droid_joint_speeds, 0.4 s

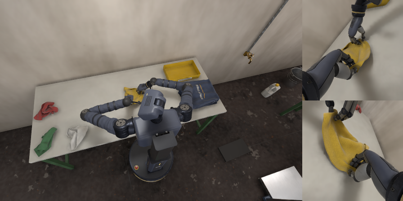R joints 66 33 -83 93 82 -46 -19, 521 -19 815, 1 5 -100, 28 96 5, 13, tips 16 37 122, 21 64 124, 4 67 124, -12 65 122, -28 67 110. L joints 65 50 -83 140 36 -81 70, 396 108 887, 0 1 -100, -94 34 1, 3, tips 18 -42 122, 20 -60 125, 4 -59 124, -13 -56 122, -28 -58 109. Torso joints 660. Base. Camera -318 183 2170, 47 -18 -87, -27 -96 5

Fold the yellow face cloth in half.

[-0.01, -0.01, 0.00, -0.01, 0.00, 0.01, -0.01, 0.91, -0.002, -0.013, 0.005, 0.000, 0.002, 0.002, 0.000, -0.002, 0.001, 0.000, -0.004, 0.000, 0.002, -0.005, 0.000, 0.00, 0.00, 0.00, 0.00, 0.00, 0.00, 0.00, 1.00, 0.000, 0.000, 0.000, 0.000, 0.000, 0.000, 0.000, 0.000, 0.000, 0.000, 0.000, 0.000, 0.000, 0.000, 0.000, 0.000, 0.000, 0.000, 0.000]
